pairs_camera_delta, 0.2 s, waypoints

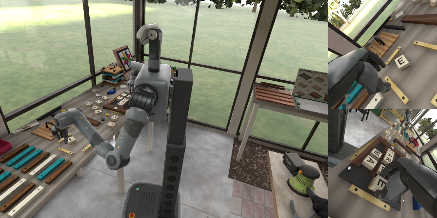R -278 -164 1894, -4 88 48, -38 43 -82, 35, tips 16 21 124, 26 72 125, 6 72 125, -14 43 56. L -592 176 1207, -7 86 50, 76 38 -53, 45, tips 17 -16 124, 26 -77 125, 6 -78 125, -13 -40 67. Base. Camera 1744, 8 -86 -51

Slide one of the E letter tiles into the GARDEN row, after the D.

R: position x=-1 y=+14 z=+8 rotation rx=-0.5 ry=+0.2 rz=-0.5 grip=-15 thumb thumb_x=+2 thumb_y=+19 thumb_z=-5 index index_x=-1 index_y=-11 index_z=-2 middle middle_x=+0 middle_y=-10 middle_z=-3 ring ring_x=+0 ring_y=+0 ring_z=+0 | L: position x=+0 y=+0 z=+0 grip=+1 thumb thumb_x=+0 thumb_y=+1 thumb_z=+0 index index_x=+0 index_y=+0 index_z=+0 middle middle_x=+0 middle_y=+1 middle_z=+0 ring ring_x=+0 ring_y=+0 ring_z=+0 | base forward=+0 left=+0 turn_left=+0.0
